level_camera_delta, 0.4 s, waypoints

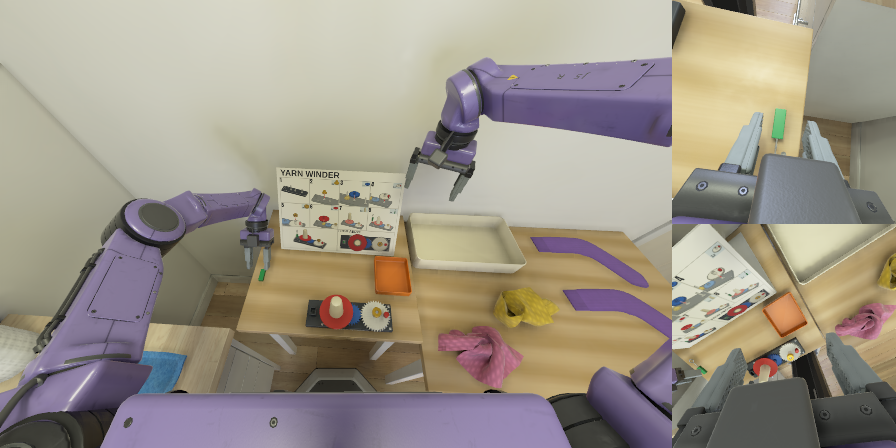R 224 365 395, 0 100 0, 91 0 -42, 94. L -258 674 354, -4 78 -62, -100 0 6, 48. Base. Head 0 52. Camera 728, 0 79 62, 100 0 0

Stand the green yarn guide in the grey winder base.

R501500499 L502513500500495500500 B500500500
